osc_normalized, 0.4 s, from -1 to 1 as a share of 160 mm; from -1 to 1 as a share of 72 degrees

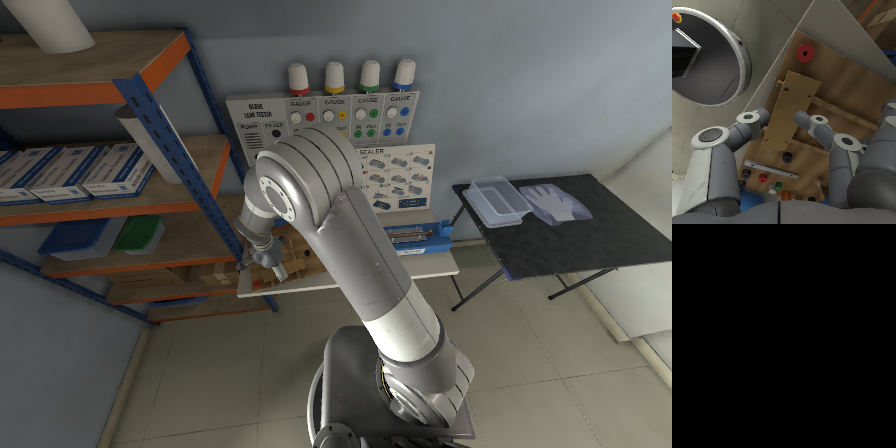R 397 386 920, 1 0 -100, 76 65 1, 32, tips 0 -32 176, 30 123 158, 0 23 177, -30 120 161. Base. Camera 15 158 1683, 61 1 -79, 2 -100 0

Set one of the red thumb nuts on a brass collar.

[-0.143, 0.372, -0.033, 0.002, 0.005, 0.010, 0.55, 0.000, -0.008, 0.003, 0.000, 0.031, -0.029, 0.000, 0.041, 0.011, 0.000, -0.001, 0.006, 0.000, 0.000, 0.000]
